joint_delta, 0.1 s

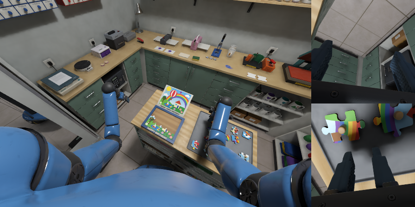R joints 22 25 76 0 -101 -84, 551 -405 60, 0 0 -100, -89 46 0, 30. L joints 14 20 102 5 -102 -14, 590 324 168, 35 -1 -94, 3 100 0, 94. Torso joints 765. Base. Camera 104 7 822, 59 6 -81, 9 -100 0

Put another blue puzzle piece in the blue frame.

R539533433500533486500 B500500500
